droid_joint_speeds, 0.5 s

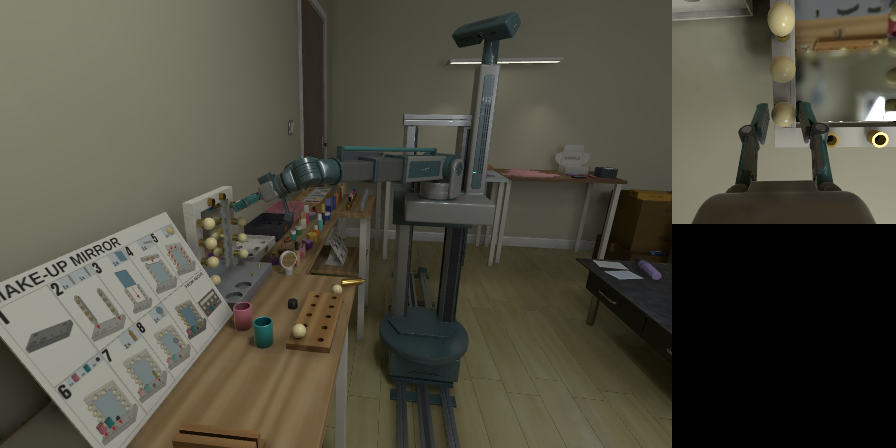R joints 36 94 131 134 -56 -61 -112, 627 -632 231, -2 -89 -45, 100 -2 -1, 38. Torso joints 573. Base. Camera 1605 -189 492, -94 -15 -29, -16 99 1

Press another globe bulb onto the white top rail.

[-0.05, 0.03, -0.008, -0.008, 0.04, -0.08, -0.01, 0.61, 0.000, 0.000, 0.000, 0.000]
